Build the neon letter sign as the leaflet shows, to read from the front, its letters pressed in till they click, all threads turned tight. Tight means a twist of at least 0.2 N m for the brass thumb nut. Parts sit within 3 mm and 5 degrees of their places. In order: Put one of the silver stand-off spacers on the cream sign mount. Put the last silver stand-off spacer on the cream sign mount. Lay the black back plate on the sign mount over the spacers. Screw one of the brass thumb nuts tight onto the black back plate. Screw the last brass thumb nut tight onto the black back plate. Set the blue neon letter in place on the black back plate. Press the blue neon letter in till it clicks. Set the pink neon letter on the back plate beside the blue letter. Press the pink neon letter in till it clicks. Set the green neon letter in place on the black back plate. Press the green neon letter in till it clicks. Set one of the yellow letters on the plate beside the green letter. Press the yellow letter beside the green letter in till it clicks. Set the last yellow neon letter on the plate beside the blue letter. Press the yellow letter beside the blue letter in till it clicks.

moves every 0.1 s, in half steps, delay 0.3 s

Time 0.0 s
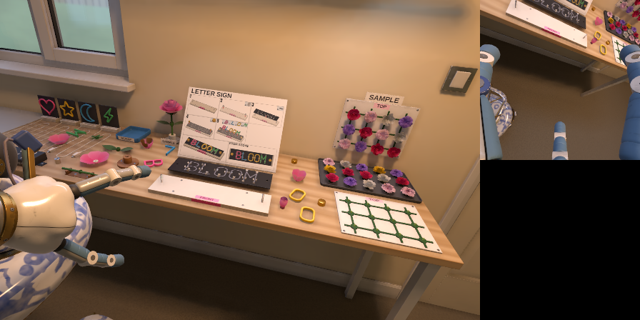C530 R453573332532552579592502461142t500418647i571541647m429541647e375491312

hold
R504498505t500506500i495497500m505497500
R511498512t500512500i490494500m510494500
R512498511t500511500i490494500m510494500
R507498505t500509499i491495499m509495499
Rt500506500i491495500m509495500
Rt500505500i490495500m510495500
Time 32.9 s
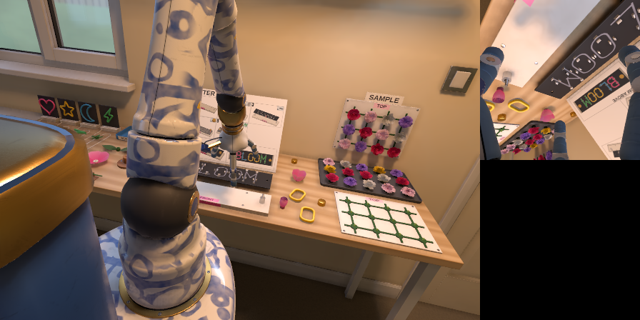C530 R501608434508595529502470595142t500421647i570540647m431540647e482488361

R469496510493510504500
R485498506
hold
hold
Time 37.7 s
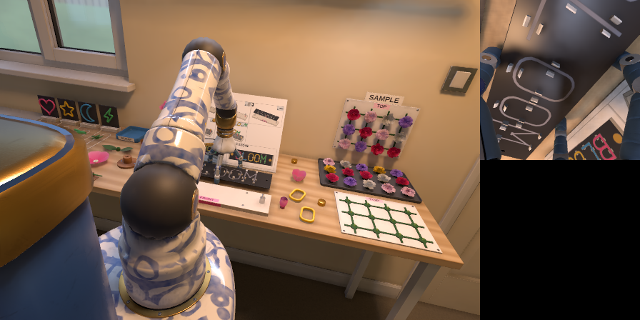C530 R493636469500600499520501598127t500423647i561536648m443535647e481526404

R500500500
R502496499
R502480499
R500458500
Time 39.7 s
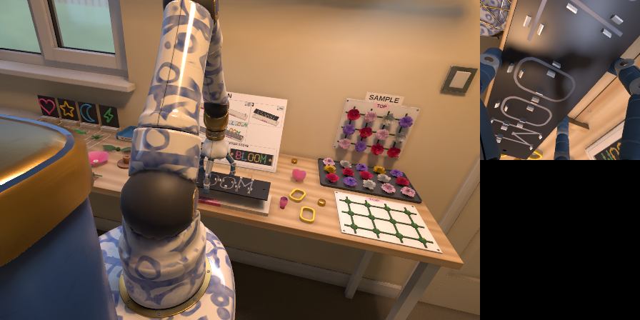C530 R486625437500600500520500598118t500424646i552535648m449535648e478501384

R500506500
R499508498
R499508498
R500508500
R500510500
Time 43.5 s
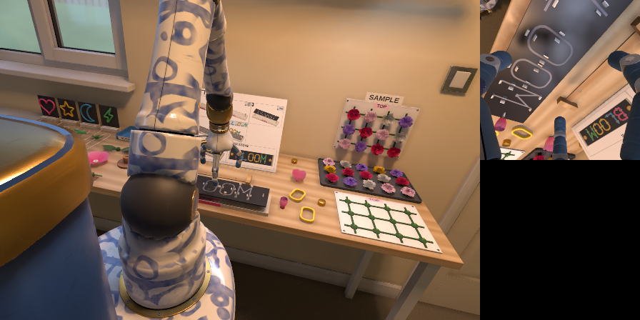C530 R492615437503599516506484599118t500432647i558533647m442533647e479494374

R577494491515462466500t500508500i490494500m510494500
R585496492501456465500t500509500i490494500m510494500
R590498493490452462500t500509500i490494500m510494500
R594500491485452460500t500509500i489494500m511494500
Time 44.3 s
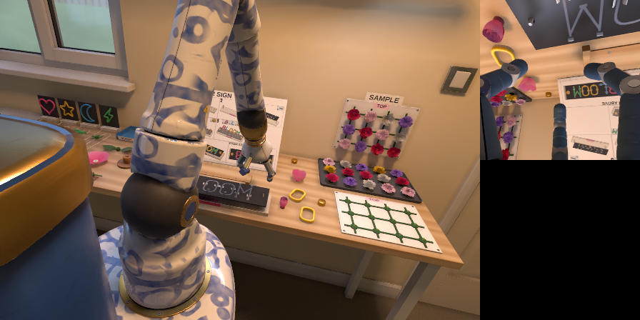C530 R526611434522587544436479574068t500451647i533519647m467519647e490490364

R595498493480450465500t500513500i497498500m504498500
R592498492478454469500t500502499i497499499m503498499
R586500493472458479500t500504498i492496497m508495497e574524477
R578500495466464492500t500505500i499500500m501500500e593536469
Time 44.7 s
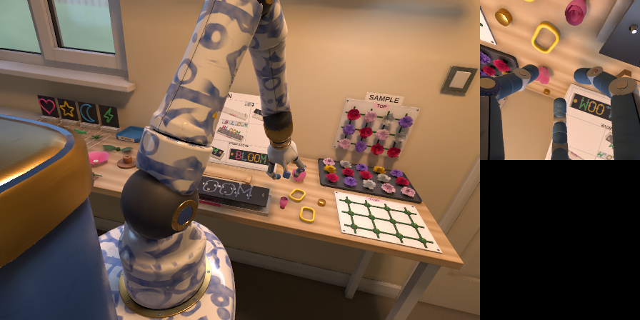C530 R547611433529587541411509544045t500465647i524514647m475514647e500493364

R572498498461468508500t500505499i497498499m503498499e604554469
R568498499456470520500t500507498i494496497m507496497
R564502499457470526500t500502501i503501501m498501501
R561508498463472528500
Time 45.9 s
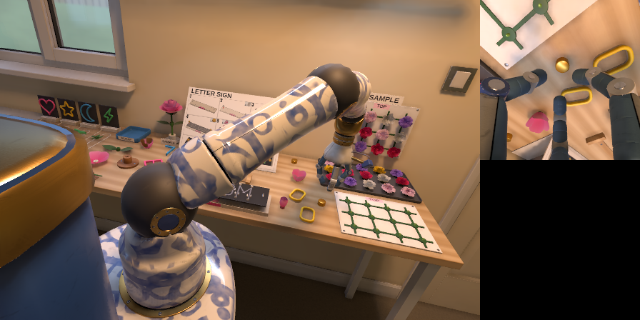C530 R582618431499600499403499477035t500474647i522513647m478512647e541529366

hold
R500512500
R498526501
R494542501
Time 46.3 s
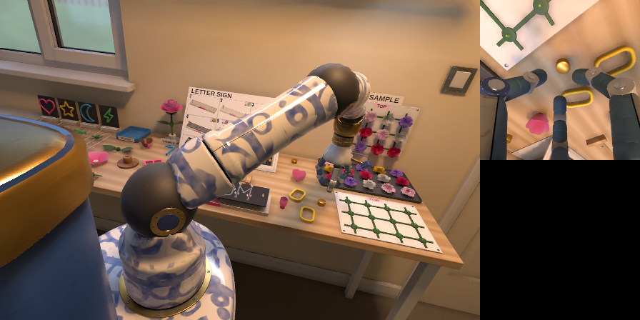C530 R582619431500600499403500477035t500474647i522513647m478512647e541529366

R491550500501498502500
R494554501
R497550502
R498540501
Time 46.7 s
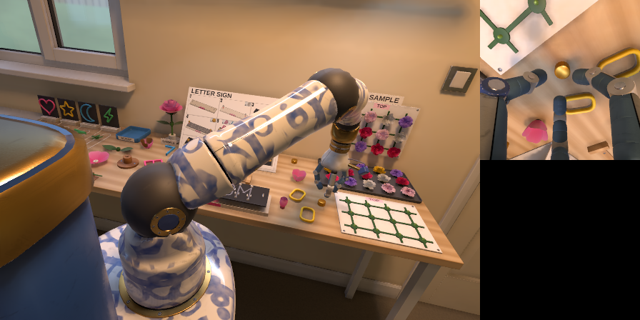C530 R582624431500600499403500477035t500474647i522513647m478512647e542531367

R500526500
R499512498
hold
hold
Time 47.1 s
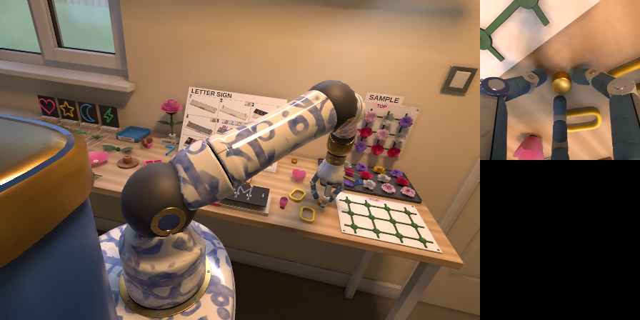C530 R581636431499600499403499476035t500474647i522513647m478512647e544536369

hold
Rt500503500i497499500m503499500
Rt500505500i496498500m505498500
Rt500505500i495498500m505497500
Rt500505500i496497500m505497500
R500500500t500505500i496497500m505497500
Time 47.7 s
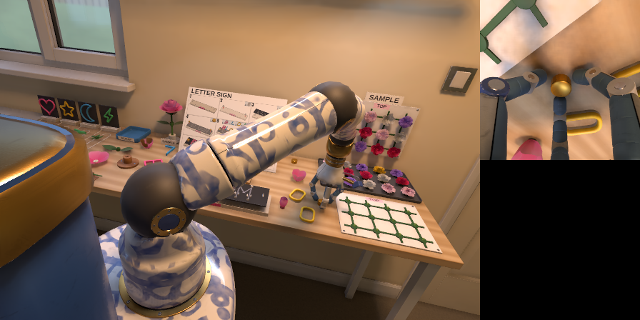C530 R581636431499600500403499476035t500474647i522513647m478512647e544537369

Rt500505500i499500500m501500500
Rt500501500i498499499m502499499
Rt500506497i490495495m510494495
Rt500512494i482490491m518489490
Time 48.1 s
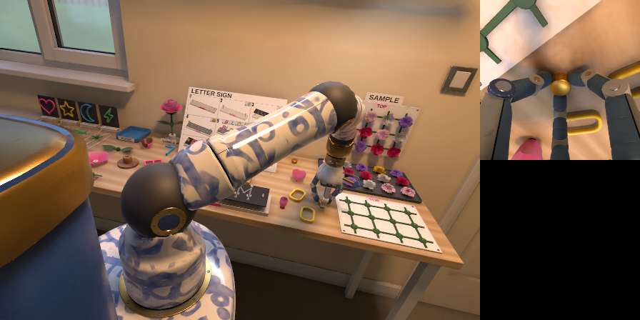C530 R581636431499600500403499476023t500481647i518510647m483510647e544537369

Rt500516491i478488487m522487486
Rt500515492i479488488m522489487
Ri480488488
hold
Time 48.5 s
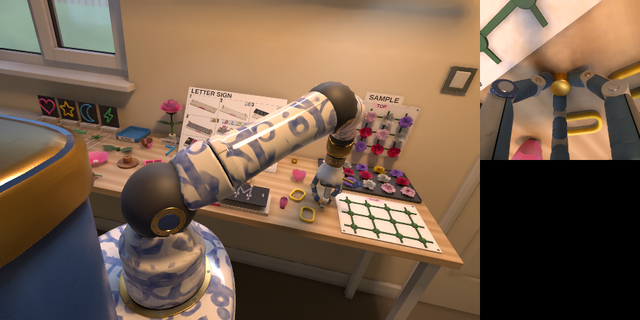C530 R581636431499600500403499476021t500482646i517510646m484509647e544537369

hold
R500480500
R498458501
R496442500504494495500
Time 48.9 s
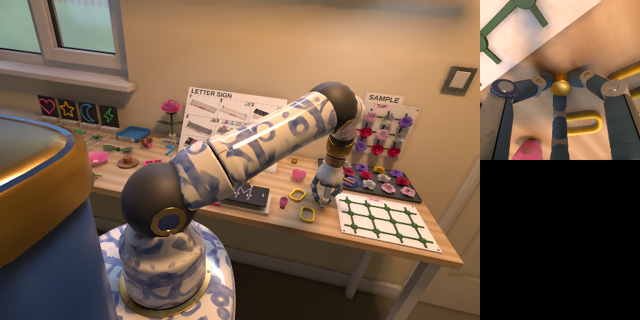C530 R581637431499600500403499476019t500483646i517509646m485508646e544537369

R495436498508486489500
R485434494518480479500
R471440493526476469500
R457450489529474461500
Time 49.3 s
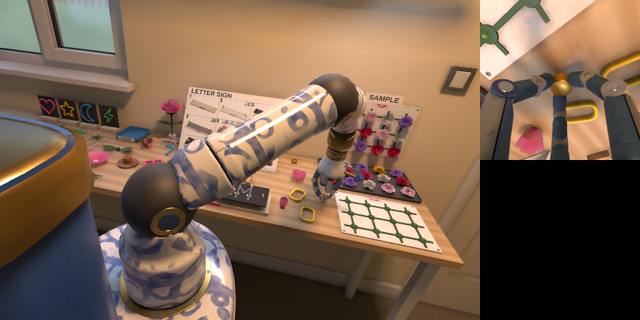C530 R580629431501600501403501474019t500483646i517509646m485509646e542531367

R448462490529470458500
R437472490523466464500
R430480489513464470500
R416488490500460479500
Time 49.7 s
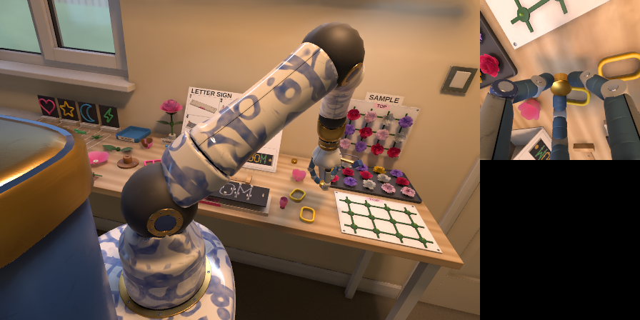C530 R576616430521596520412528461019t500483646i517509646m485509646e533511357

R406492488489454488500
R413498487481454495500
R421504489475458500500m522490487
R430506493465464511500
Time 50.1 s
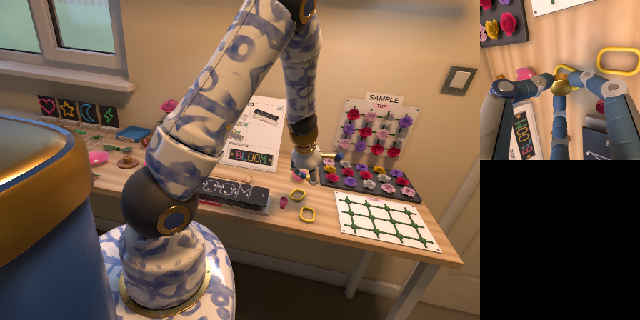C530 R560611428534586538435550444019t500483646i517509646m485509646e511495359

R434506496456466520500
R436506497456468527500
R435508495458470528500
R441516497467474523500
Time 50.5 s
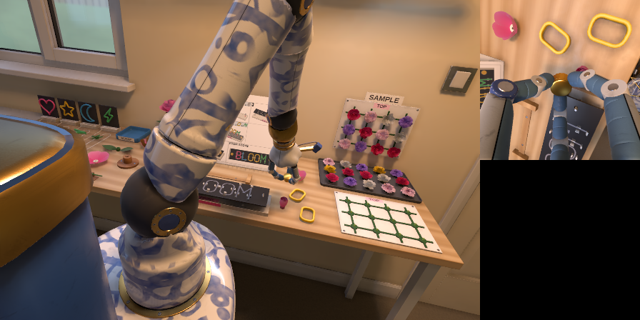C530 R543611425524592530457538418020t500483646i517509646m485509646e513494352

R452526497477480515500
R471534498487488510500
R488534500
R497522499
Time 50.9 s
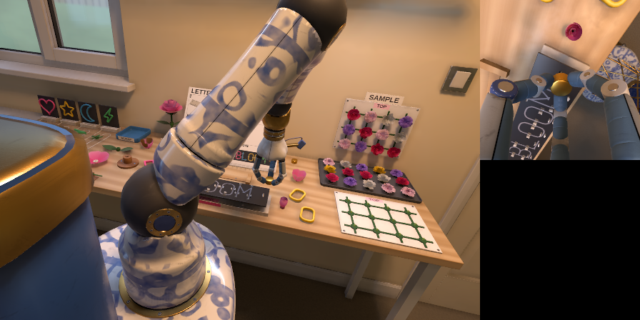C530 R529614423504600505473505404019t500483646i517509646m485509646e524502355

hold
hold
hold
R503500501
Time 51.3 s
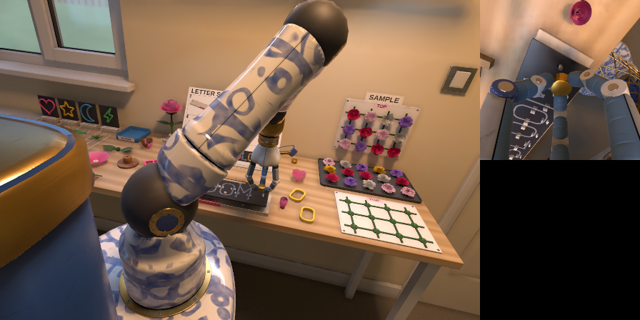C530 R525620423500600499478499402019t500483646i517509646m485509646e528507359

R505504502
R508506502
R509506504502498499500i479489488
R509506504
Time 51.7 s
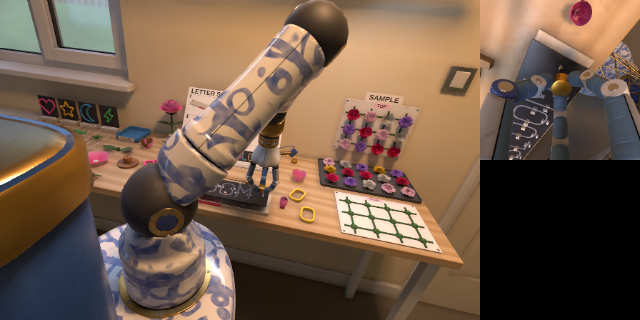C530 R525620423500600499478499402019t500483646i517509646m485509646e528507359

R505506502
R503506501
R500506500
R500508500
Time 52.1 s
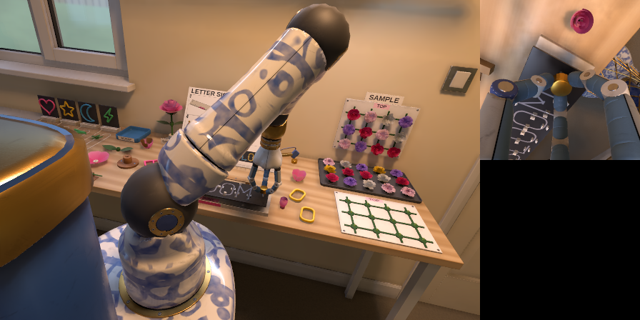C530 R527622424500600500479500402019t500483646i516510646m485509646e529508360

R500508500
R500508500
R500506500
R500506500
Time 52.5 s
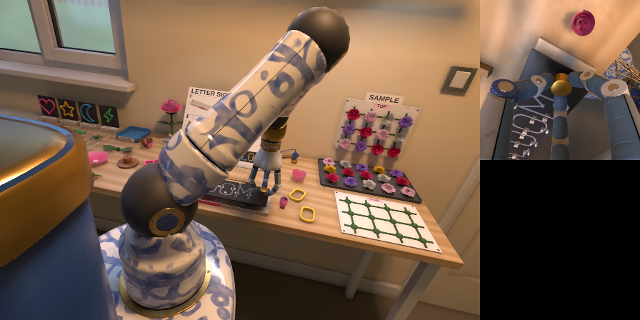C530 R528624424500600500479500402019t500483646i517510646m485509646e529509361

R500506500
hold
hold
R501500502500512500500
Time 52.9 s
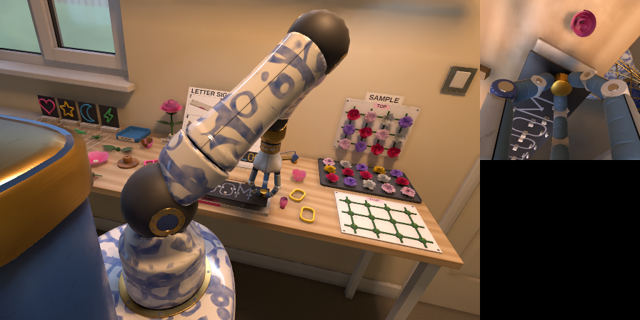C530 R528626424500600500479500402019t500483646i516510646m485509646e530510361

R501500502500530500500
R501500502500564500500
R501500502500596500500
R501500502500610500500
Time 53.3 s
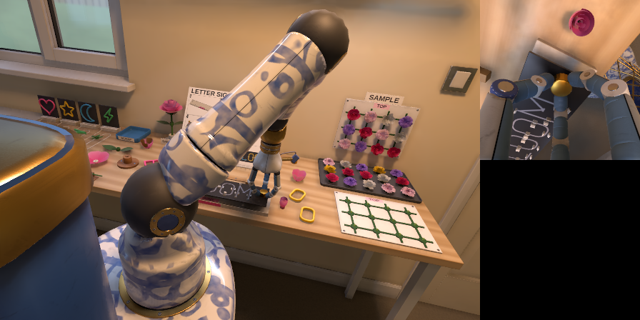C530 R528626424500600499473499404019t500483646i517509646m485510646e530510362

R501500502500614500500
R503500501500614500500t500513494i478490488m520488488
R501500502500614500500
R500500500500614500500
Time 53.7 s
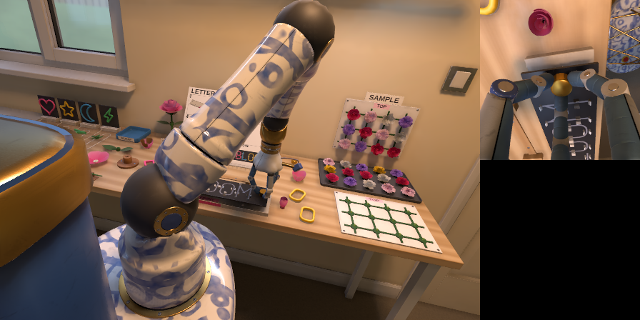C530 R528626424499600499423499436019t500483646i517509646m486510646e524507365

R500500500500614500500
R500500500500614500500
R500500500500614500500
R500500500500614500500t500514493i477491487
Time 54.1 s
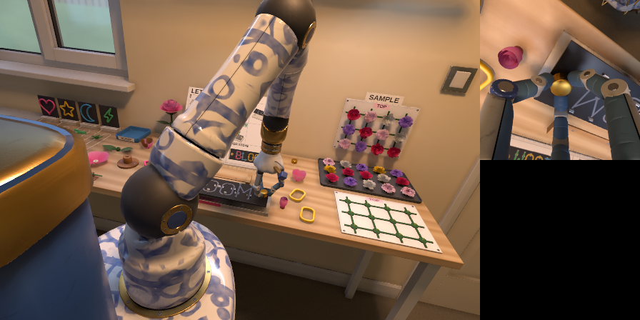C530 R528626423499600500404499527020t500483646i517509646m486509646e517504369

R500498500500614500500
R500500500500614500500
R498500501500612500500
R498498501498612501500
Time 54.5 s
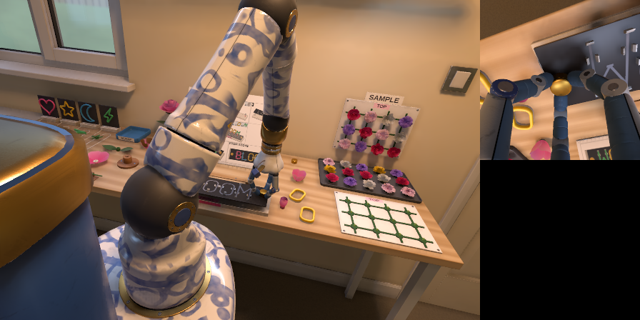C530 R528626423499600500458500591020t500483646i517509646m486509646e510502372

R498498501498614501500
R498500501500614500500
R498500501502614499500
R498498501500614500500
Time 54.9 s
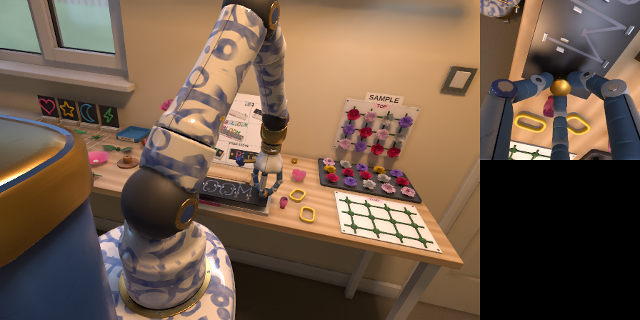C530 R528626423499600499541501591019t500482646i516509646m485509646e503501376

R497498502500614500500
R497500504500614500500
R497500504500614500500
R497500504500612500500i480489488
